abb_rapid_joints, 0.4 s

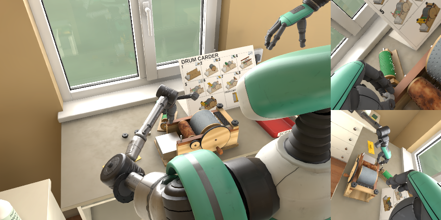R joints 91 53 -40 69 104 -113 -45, 478 -335 1280, -1 1 -100, 28 96 1, 96, tips 15 -12 123, 21 106 124, 4 106 125, -13 107 122, -28 104 102. L joints 60 25 -54 86 38 -73 31, 602 70 972, 0 2 -100, -96 27 0, 8, tips 15 -35 124, 24 -56 125, 6 -60 126, -10 -40 64, -21 -39 58. Torso joints 315. Base. Camera -216 330 1655, 77 -23 -59, -32 -95 -5
T_ROB_R: MoveAbsJ [91.4,52.8,-39.5,69.4,104.4,-113.0,-45.2], vmax, fine, tool0;
T_ROB_R: g_MoveTo 96.0;
T_ROB_R: Set_thumb [14.9,-12.1,123.1];
T_ROB_R: Set_index [21.1,105.7,124.2];
T_ROB_R: Set_middle [4.0,106.3,125.3];
T_ROB_R: Set_ring [-12.5,106.7,121.6];
T_ROB_R: Set_little [-28.2,104.4,102.2];
T_ROB_L: MoveAbsJ [59.6,25.2,-54.0,85.6,37.8,-73.5,30.7], vmax, fine, tool0;
T_ROB_L: g_MoveTo 7.7;
T_ROB_L: Set_thumb [15.1,-35.3,124.2];
T_ROB_L: Set_index [23.6,-56.5,125.4];
T_ROB_L: Set_middle [6.1,-59.6,125.7];
T_ROB_L: Set_ring [-9.9,-40.4,63.9];
T_ROB_L: Set_little [-21.2,-39.0,57.8];
Set_torso [315.2];
Set_base [0.0,0.0,0.0];

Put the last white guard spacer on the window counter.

T_ROB_R: MoveAbsJ [91.4,52.8,-39.5,69.6,104.5,-113.0,-45.1], vmax, fine, tool0;
T_ROB_R: Set_thumb [14.9,-12.0,123.1];
T_ROB_L: MoveAbsJ [62.3,25.1,-52.4,87.0,39.6,-77.6,30.3], vmax, fine, tool0;
T_ROB_L: g_MoveTo 0.0;
T_ROB_L: Set_thumb [15.6,-42.8,122.1];
T_ROB_L: Set_index [22.9,-52.6,123.7];
T_ROB_L: Set_middle [5.9,-53.1,123.0];
T_ROB_L: Set_ring [-9.8,-40.3,59.9];
T_ROB_L: Set_little [-20.3,-40.0,54.8];
